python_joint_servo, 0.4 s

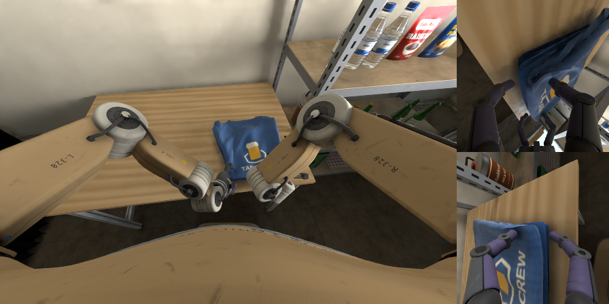R joints 79 -13 -147 99 -84 -40 45, 378 -234 56, 61 -38 -70, -78 -10 -62, 55, tips 0 -36 146, 0 36 147. L joints 73 -6 -130 100 -31 -65 -4, 345 -21 58, 61 -34 -72, 78 11 62, 59, tips 0 36 146, 0 -40 147. Torso joints 592. Base. Head 0 57. Camera 86 0 648, 54 0 -84, 0 -100 0
right.servo_j([1.373, -0.234, -2.561, 1.720, -1.471, -0.703, 0.793])
right.gripper.move(0.055)
right.move_thumb(0.000, -0.036, 0.146)
right.move_index(0.000, 0.036, 0.147)
left.servo_j([1.276, -0.099, -2.275, 1.753, -0.535, -1.138, -0.068])
left.gripper.move(0.059)
left.move_thumb(0.000, 0.036, 0.146)
left.move_index(0.000, -0.040, 0.147)
torso.move(0.592)
base.move(0.000, 0.000, 0.000)
head.move(0.000, 1.000)

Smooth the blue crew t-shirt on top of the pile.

right.servo_j([1.387, -0.214, -2.565, 1.752, -1.473, -0.715, 0.804])
right.gripper.move(0.064)
right.move_thumb(0.000, -0.041, 0.146)
right.move_index(0.000, 0.041, 0.147)
left.servo_j([1.283, -0.079, -2.274, 1.789, -0.543, -1.156, -0.062])
left.gripper.move(0.063)
left.move_thumb(0.000, 0.040, 0.146)
